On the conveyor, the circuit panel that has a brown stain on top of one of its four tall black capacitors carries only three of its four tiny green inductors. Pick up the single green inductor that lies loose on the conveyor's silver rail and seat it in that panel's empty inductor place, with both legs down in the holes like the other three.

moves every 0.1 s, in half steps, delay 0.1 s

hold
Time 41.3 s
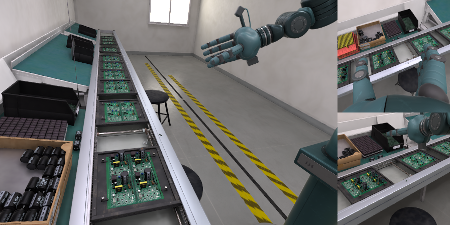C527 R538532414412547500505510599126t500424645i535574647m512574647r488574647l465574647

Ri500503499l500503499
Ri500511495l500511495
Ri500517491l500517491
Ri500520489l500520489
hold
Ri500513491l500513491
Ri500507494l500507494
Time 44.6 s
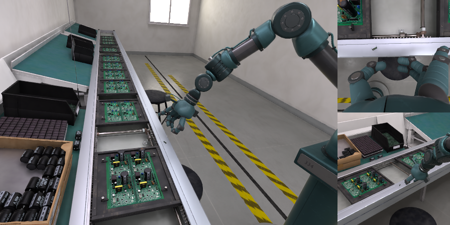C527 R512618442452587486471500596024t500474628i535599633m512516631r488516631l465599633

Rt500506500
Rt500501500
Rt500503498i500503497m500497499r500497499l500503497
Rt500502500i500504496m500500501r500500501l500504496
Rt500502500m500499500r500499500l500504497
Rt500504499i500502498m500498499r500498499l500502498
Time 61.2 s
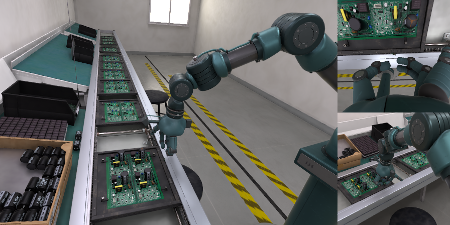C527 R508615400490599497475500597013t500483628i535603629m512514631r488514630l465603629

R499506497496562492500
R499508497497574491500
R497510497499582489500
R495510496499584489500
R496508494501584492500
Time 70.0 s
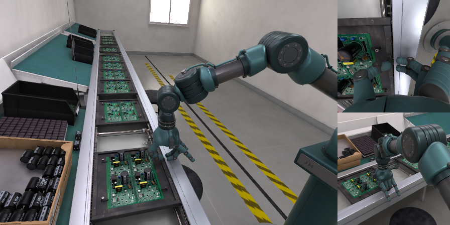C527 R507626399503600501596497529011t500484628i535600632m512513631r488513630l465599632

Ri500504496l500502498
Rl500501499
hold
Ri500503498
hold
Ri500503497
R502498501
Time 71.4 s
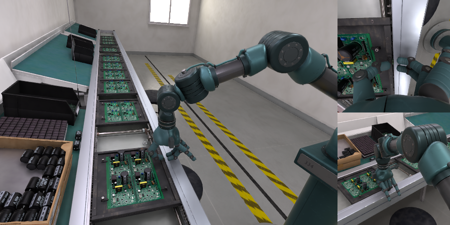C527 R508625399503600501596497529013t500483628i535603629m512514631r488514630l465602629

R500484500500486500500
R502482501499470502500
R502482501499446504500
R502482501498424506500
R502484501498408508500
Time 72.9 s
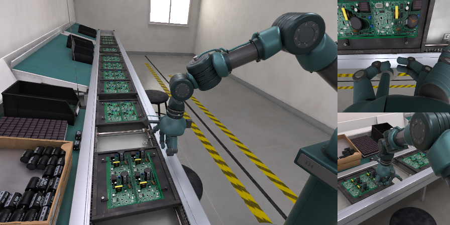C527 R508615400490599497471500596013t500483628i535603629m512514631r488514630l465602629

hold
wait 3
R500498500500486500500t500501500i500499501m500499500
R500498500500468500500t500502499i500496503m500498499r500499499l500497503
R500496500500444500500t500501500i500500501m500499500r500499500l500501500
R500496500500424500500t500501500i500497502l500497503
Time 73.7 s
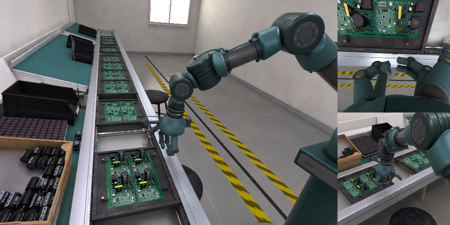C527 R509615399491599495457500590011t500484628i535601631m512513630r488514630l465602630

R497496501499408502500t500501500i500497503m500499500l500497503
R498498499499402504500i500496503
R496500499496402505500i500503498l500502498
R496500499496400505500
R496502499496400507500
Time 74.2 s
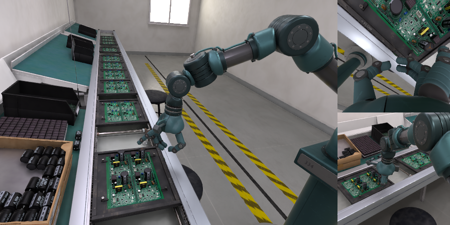C527 R508614399494599489408499540010t500485628i535598633m512513630r488513630l465599632

R497502497495400509500l500502498
R499506497494400511500
R499510497492402512500m500501500
R501518496492406512500
R503526497492414512500
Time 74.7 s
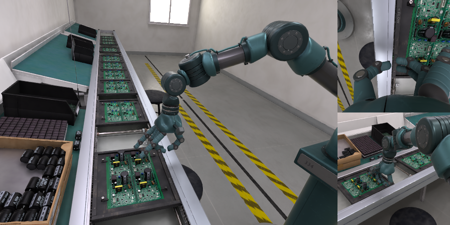C527 R508616398499598482411491456010t500485628i535603629m512513630r488513630l465602629

R503532497493436510500
R503534499496458507500
R501528498497480503500
R501524498499494502500
R499516502
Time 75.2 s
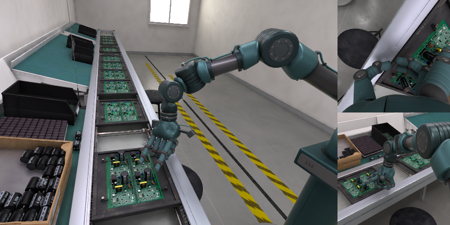C527 R508623398502597477444482419010t500485628i535603629m512513630r488513630l465602629

R500510500
R500508500
hold
R500502500
hold
Rt500500501
hold
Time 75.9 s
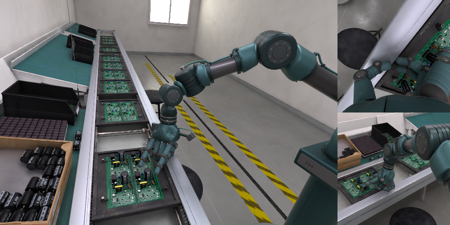C527 R508625398501597477444482419010t500485628i535603629m512513630r488513630l465602629

hold
Rt500503501m500497500r500497500
Rt500504500m500495500r500496500
Rr500495500
Rt500504500m500495500r500495500
Rm500495500r500495500
Rt500503500m500495500r500495500
Rt500504500
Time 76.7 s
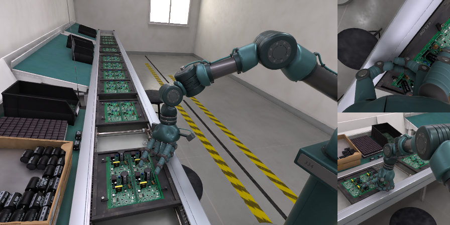C527 R508625398501597477444482419000t500490628i535603629m512507631r488507630l465602629

R500498500t500499500m500500499r500501500
R500496500t500500499i500498501m500500499r500500499l500497502
R500494500i500496503r500499499l500494505
R500492500t500502499i500496504m500499500r500498499
R500490500i500494505l500496504
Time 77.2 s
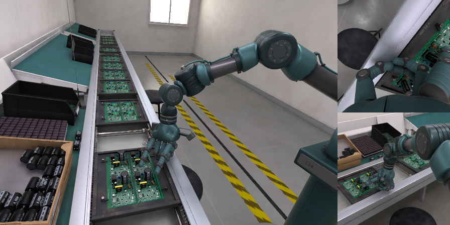C527 R508625398501597477444482419000t500490628i535600631m512505630r488506630l465599632

R500488500i500494505l500495504
R500486500m500499500l500495504
R500488500i500497502l500498501
Ri500498501l500498501
Ri500498501
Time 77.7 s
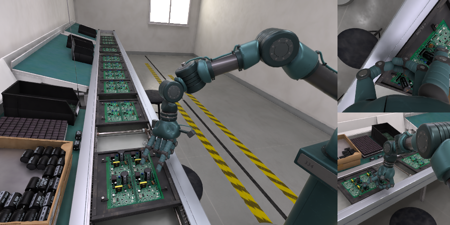C527 R508622398501597477444482419000t500491628i535593637m512504630r488506630l465593637

Ri500498501l500498502
hold
hold
R494500498499500504500l500502498
R485500493499500510500
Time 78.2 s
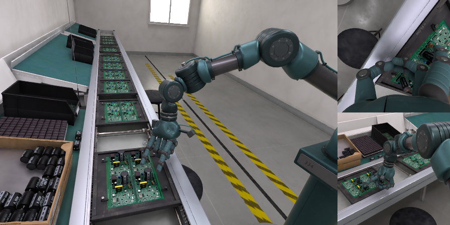C527 R508622397501597477444481419000t500491628i535591638m512504630r488506630l465592638

R475498488500500515500
R462500481501502515500l500499500
R454502481501502511500l500497502
R454506479
R464510482
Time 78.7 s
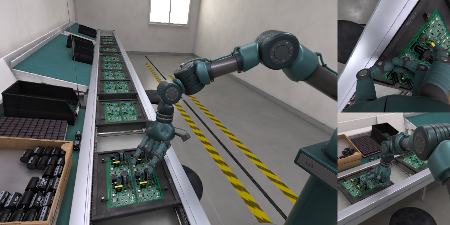C527 R499622394491597477445476420000t500491628i535591638m512504630r488506630l465592637

R473516485499500502500
R485518493
R493516496
R497510497
hold
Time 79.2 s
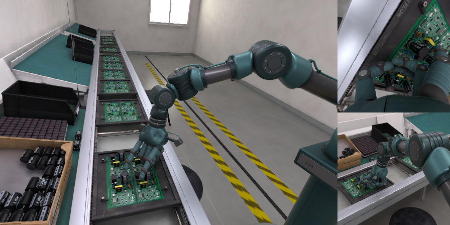C527 R494626391491597477446476420000t500491628i535591638m512504630r488506630l465591638

R500502500
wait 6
R500502500
R500504500
R500506500
hold
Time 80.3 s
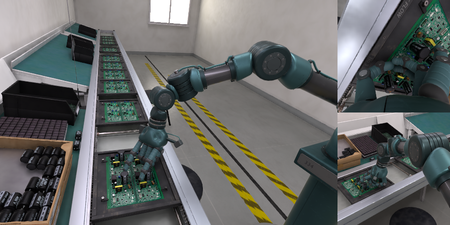C527 R494627391491597477446476420000t500491628i535591638m512504630r488506630l465591638

R500504500
hold
hold
hold
R502500501
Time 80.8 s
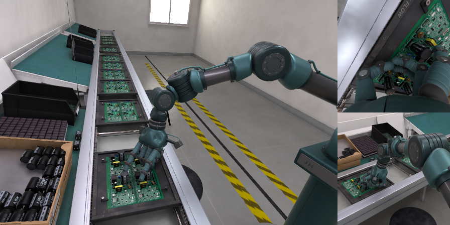C527 R494627391491597477446476420000t500491628i535591638m512504630r488506630l465591638

R503500499
R503500499
R501500496
hold
R499500497
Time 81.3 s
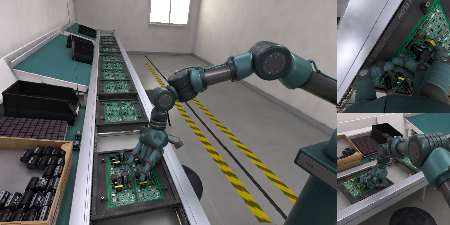C527 R495627391490597477446475420000t500491628i535591638m512504630r488506630l465591638

R498500499
R498500499
R497500501
hold
R499500504
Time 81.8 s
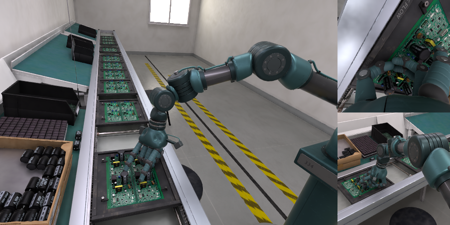C527 R494627391491597477446476420000t500491628i535591638m512504630r488506630l465591638

R501500503
hold
R503500499
R503500499
hold
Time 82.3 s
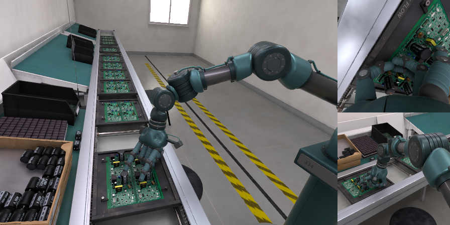C527 R495627391491597477446475420000t500491628i535591638m512504630r488506630l465591638

R501500498
R499500497
hold
R498502499
R497500501
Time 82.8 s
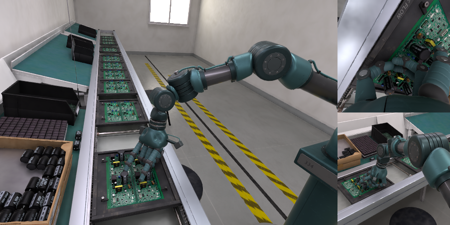C527 R495627391491597477446476420000t500491628i535591638m512504630r488506630l465591638

hold
R499500502
R501500503
hold
R502500501
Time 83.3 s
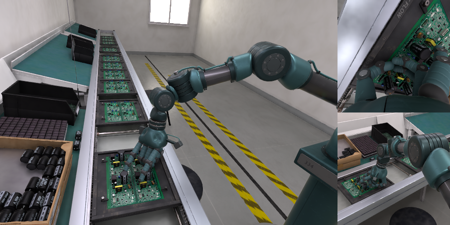C527 R495627391491597477446476420000t500491628i535591638m512504630r488506630l465591638

hold
R501500498
hold
R499500497
hold
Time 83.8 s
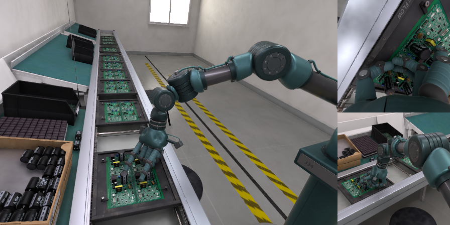C527 R495627391490597477446475420000t500491628i535591638m512504630r488506630l465591638

hold
hold
R499500502
hold
hold
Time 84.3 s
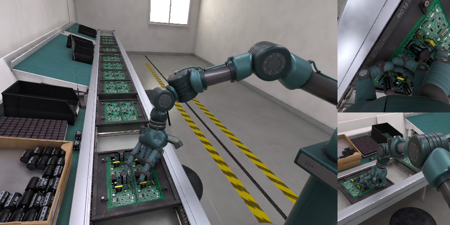C527 R495627391491597477446476420000t500491628i535591638m512504630r488506630l465591638

R502500501500496500500
R502500501500492500500
R502500501500498500500
R500502500500506500500
R498500499500510500500
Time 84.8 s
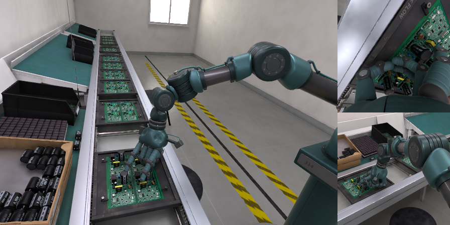C527 R495627391491597477448476418000t500491628i535591638m512504630r488506630l465591638

R498500499500512500500
R500500500500504500500
R502502501500494500500
R502502501500488500500
R502500501500488500500
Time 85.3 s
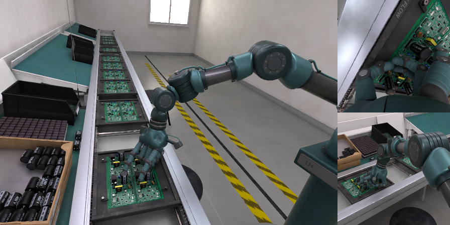C527 R495627391490597477444475421000t500491628i535591638m512504630r488506630l465591638

R500500500500496500500
R498500499500506500500
R498500499500512500500
R498502499500512500500
R500502500500504500500
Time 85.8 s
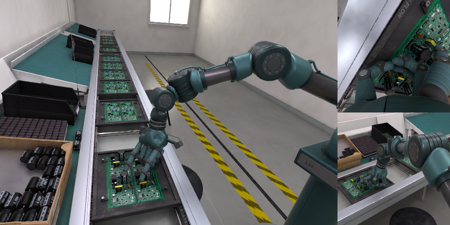C527 R495627391490597477445475420000t500491628i535591638m512504630r488506630l465591638

R501500498500494500500
R502500501500492500500t500500501r500497499
R500502500
hold
Rt500501500
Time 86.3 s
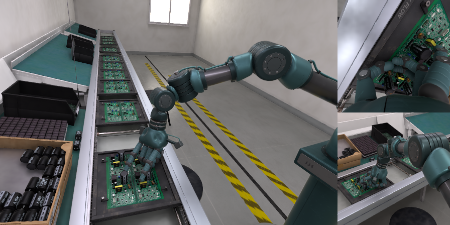C527 R495627391490597477446475420000t500491628i535591638m512504630r488505630l465591638

hold
hold
R502500501499500496500
R503498503500500494500
R502500501
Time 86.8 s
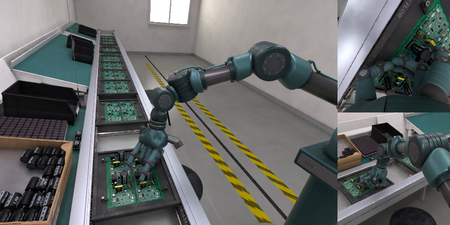C527 R495627391491597477445476420000t500491628i535591638m512504630r488505630l465591638

R501500496
R499500496
R497500497
R496500499
R496500499
